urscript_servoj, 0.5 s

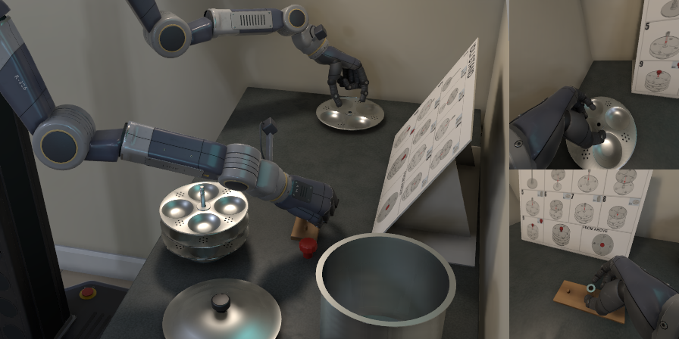R joints -7 34 -16 40 44 -32 2, 618 33 31, -4 57 -82, 100 7 0, 15, tips 15 26 124, 15 69 125, 6 43 74, -10 40 66, -22 39 59. L joints 27 31 17 52 21 -47 -7, 589 456 50, 27 -33 -90, -79 -62 0, 29, tips 15 -16 124, 15 -78 125, 7 -44 74, -10 -40 66, -21 -39 60. Torso joints 678. Base. Camera 898 -1080 884, -29 78 -55, 94 33 -3
servoj([-0.1224, 0.5994, -0.2727, 0.6982, 0.7752, -0.5582, 0.0334]) # right
rq_move(214) # right
set_thumb([0.015, 0.026, 0.124]) # right
set_index([0.015, 0.069, 0.125]) # right
set_middle([0.006, 0.043, 0.074]) # right
set_ring([-0.010, 0.040, 0.066]) # right
set_little([-0.022, 0.039, 0.059]) # right
servoj([0.4737, 0.5454, 0.2884, 0.9090, 0.3693, -0.8167, -0.1243]) # left
rq_move(177) # left
set_thumb([0.015, -0.016, 0.124]) # left
set_index([0.015, -0.078, 0.125]) # left
set_middle([0.007, -0.044, 0.074]) # left
set_ring([-0.010, -0.040, 0.066]) # left
set_little([-0.021, -0.039, 0.060]) # left
set_torso([0.678])
set_base([0.000, 0.000, 0.0000])

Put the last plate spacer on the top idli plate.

servoj([-0.1212, 0.5999, -0.2725, 0.6969, 0.7809, -0.5598, 0.0258]) # right
rq_move(238) # right
set_thumb([0.015, 0.032, 0.125]) # right
set_index([0.015, 0.062, 0.126]) # right
set_middle([0.006, 0.043, 0.075]) # right
set_little([-0.021, 0.039, 0.059]) # right
rq_move(176) # left
set_index([0.015, -0.077, 0.125]) # left
set_base([0.000, 0.000, 0.0002])
